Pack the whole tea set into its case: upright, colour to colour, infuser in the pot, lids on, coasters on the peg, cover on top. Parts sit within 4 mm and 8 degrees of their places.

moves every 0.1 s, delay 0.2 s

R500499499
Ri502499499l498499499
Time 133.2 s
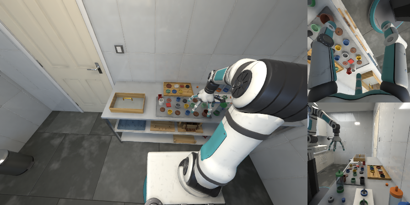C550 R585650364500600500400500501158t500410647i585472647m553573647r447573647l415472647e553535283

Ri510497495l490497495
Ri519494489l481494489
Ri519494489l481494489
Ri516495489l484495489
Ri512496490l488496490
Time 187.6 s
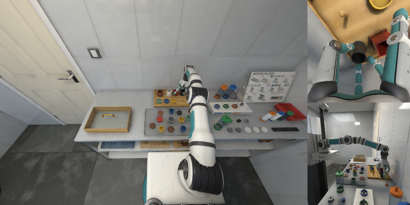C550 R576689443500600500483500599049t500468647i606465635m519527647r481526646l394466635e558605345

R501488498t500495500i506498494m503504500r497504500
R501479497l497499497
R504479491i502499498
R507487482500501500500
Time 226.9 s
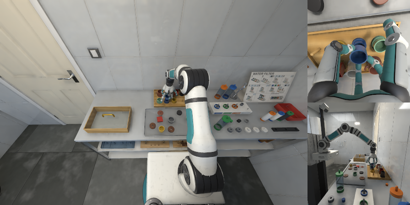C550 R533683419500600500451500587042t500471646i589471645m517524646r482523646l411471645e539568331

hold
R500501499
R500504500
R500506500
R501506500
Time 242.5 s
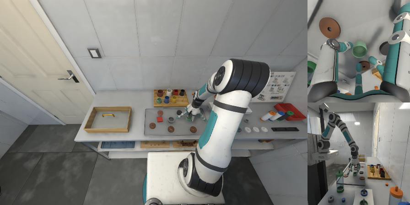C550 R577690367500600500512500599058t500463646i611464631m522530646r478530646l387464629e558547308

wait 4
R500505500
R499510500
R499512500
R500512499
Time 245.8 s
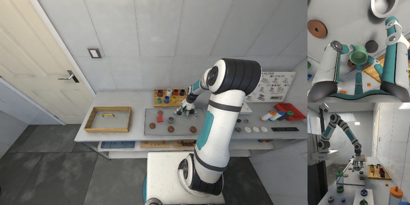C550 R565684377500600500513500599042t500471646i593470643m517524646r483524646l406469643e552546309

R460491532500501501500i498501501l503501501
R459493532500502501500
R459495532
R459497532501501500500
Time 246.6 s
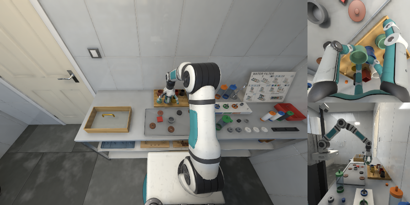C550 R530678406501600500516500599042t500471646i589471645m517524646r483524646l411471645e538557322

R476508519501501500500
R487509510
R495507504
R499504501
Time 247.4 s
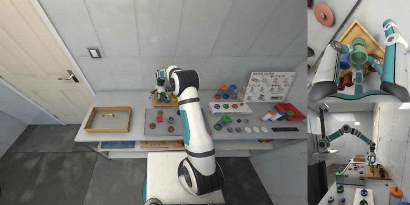C550 R514683419500600500518500598042t500471646i589471645m517524646r483524646l411471645e530570331

hold
hold
hold
R502498499
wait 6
R500502499
R500504499
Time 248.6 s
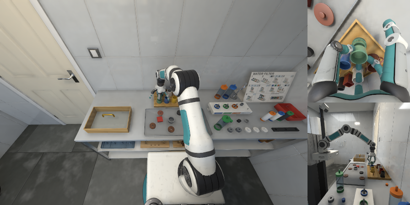C550 R514683419500600500518500598042t500471646i589471645m517524646r483524646l411471645e530570331

R500506499
R501505499
R501507499
R501508499
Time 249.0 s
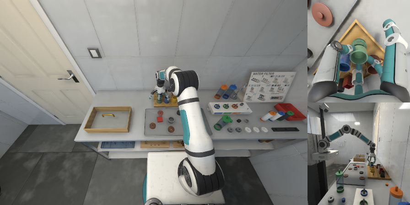C550 R514685419500600500518500598042t500471646i589471645m517524646r483524646l411471645e530571332

R501506499
R501502499
hold
hold
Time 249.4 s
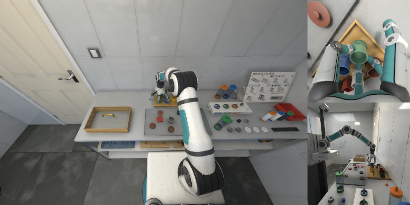C550 R514688419500600500518500598042t500471646i589471645m517524646r483524646l411471645e530572333

Rt500507497m496495497r504494497
Rt500500501m500499500r500499500
Rt500499500m500501500r500501500
Rm500501500r500501500
Rt500500499m500501500r500501500
Rt500499500i502499499m501501500r499501500l498499499
Rt500497500m502503500r498503500
Rt500496500
Rt500497500i503499498l497499498
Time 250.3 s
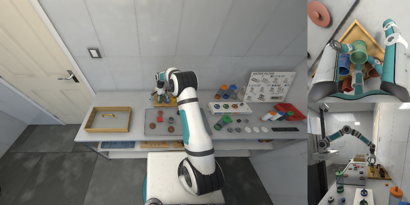C550 R514688419500600500518500598047t500469646i589471645m518526646r482526646l411471645e530572333

Rt500498500i512496493m501501500r499501500l489497494
Ri515495491m501501500r499501500l487496492
Rt500499500i515495490l484495489
Ri511496491l487496491
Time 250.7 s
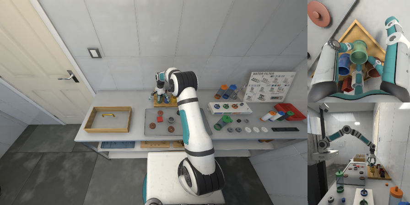C550 R514688419500600500518500598053t500465646i596469641m520528646r480528646l404469641e530572333

Ri508498493l490497493
R501493498t500496500i506498495m503503500r497503500
R501481498t500493500m504506500r496505500l498499498
R506476488
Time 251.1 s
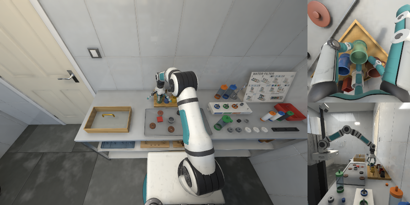C550 R514688419500600500518500598055t500464646i610464631m521529646r479529646l389464630e530572333

R513480471
R519488458r499502500
R522494451500501500500
R523499449
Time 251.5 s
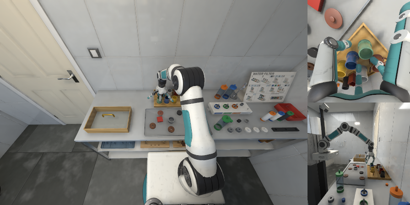C550 R517680411500600500518500598068t500458646i613463629m525534646r475534646l389464631e531564327

R524502448
R523504448499501500500
R523506449
R523509450
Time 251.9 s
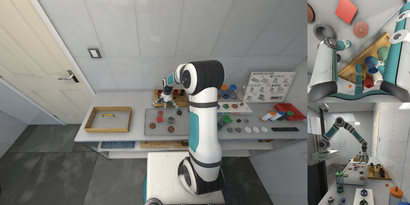C550 R527680389500600501519499598069t500458646i613463629m525535646r475534646l389464631e536551315

R522513452
R517515461500501500500
R511514475
R506511487
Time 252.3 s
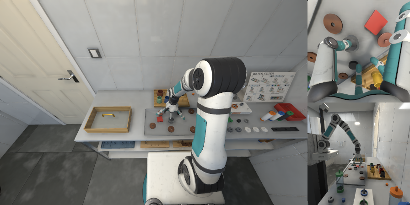C550 R535685368500600500520500598069t500458646i613463629m525535646r475534646l389464631e540543305

R503507494
R502504498
hold
hold
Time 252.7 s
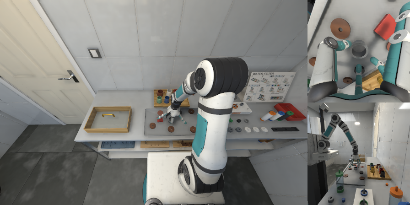C550 R537690363500600500521500598069t500458646i613463629m525535646r475534646l389464631e541543305

R500499499
hold
hold
R501499499
hold
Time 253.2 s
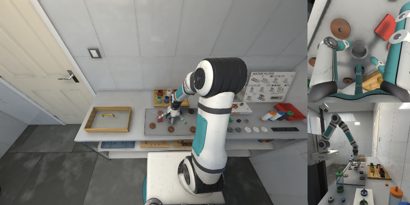C550 R537690363500600500521500598069t500458646i613463629m525535646r475534646l389464631e541544305

hold
R500504499
R500509499
R500510500
R500508500
R501505499
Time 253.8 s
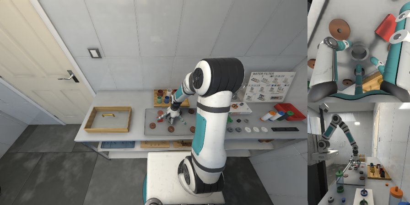C550 R537693363500600500521500598069t500458646i613463629m525535646r475534646l389464631e541545307

R501503499
R501502499
hold
hold
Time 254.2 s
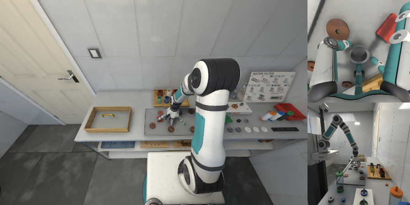C550 R537695363500600500521500598069t500458646i613463629m525535646r475534646l389464631e540546309

Rt500501500m500499500r501499500
Rt500504500m497496500r503496500
Rt500508500m495493500r505493500
Rt500504500m498497500r502497500
Rt500504499i499500501m498497499r502496499l499500499
Rt500510497i497501503m495493497r505492497l502501502
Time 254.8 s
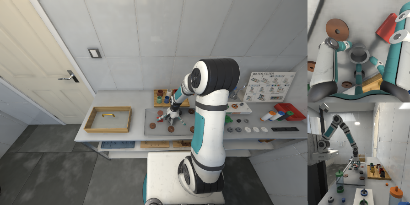C550 R537695363500600500521500598061t500461646i613463629m523532646r477532646l389464631e540546309

Rt500516494i494502506m491488495r509488495l505502504
Ri493503506l507502506
Ri493503506r509489495l507502506
Ri494502505l506502505
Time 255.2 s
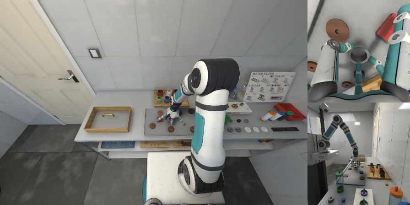C550 R537695363500600500521500598053t500466646i609464633m521528646r479528646l392465634e540546309

Ri494502505
Ri494502504l503501502
R501497500i497501502
R500488503
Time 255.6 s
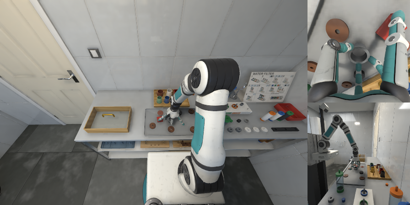C550 R537695363500600500521500598053t500466646i602467639m521528646r479528646l399467639e540546309

R498478508i497501501m491490496l502501501
R495472521i497501502l503501502
R492470533500501500500
R490474542i495501502l504501502
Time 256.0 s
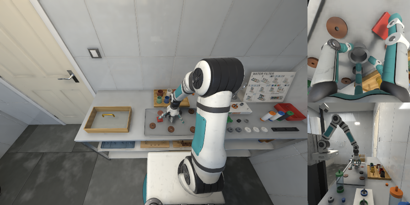C550 R536689366500600500521500598053t500466646i598468641m521528646r479528646l401468640e540544307

R489479546499501500500i498501501l502501501
R488483549
R487486550501501501500i497501501r509490495l503501501
R487490550501501501500
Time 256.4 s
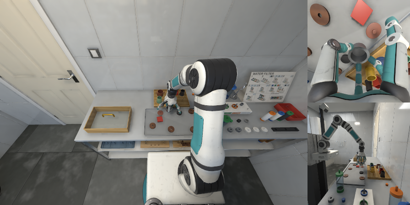C550 R532679385500600499522501598053t500466646i594470643m521528646r479528646l405469643e539546310

R488492550501502500500
R488494551i497501501l504501502
R488496550
R488498548501501500500
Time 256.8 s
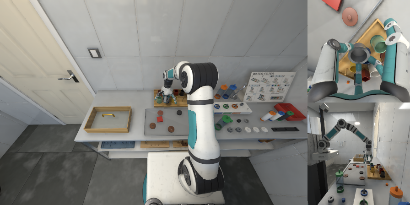C550 R526675408500600500524500597053t500466646i590471644m521528646r479528646l408470644e536556321

R488499546
R490500542501501501500
R491501538
R493501532501501500500
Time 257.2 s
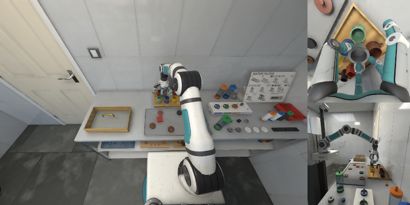C550 R521675428500600499525501597053t500466646i589471645m521528646r479528646l411471645e534572333

R494502525
R497502516
R499501508
R500500503
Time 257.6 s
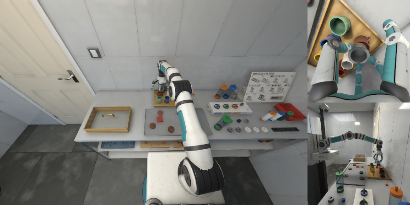C550 R518676441500600499526501596053t500466646i589471645m521528646r479528646l411471645e532591342

R500500501
hold
hold
R501499499
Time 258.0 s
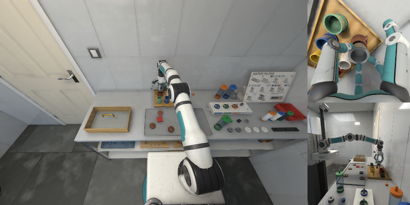C550 R518677443500600500526500596053t500466646i589471645m521528646r479528646l411471645e532596344

hold
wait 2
Rm490490495r510490496
hold
hold
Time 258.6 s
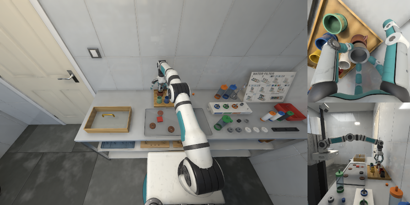C550 R518677443500600500526500596053t500466646i589471645m521528646r479528646l411471645e532596344

R502504499
R502509498
R502511498
R501510498
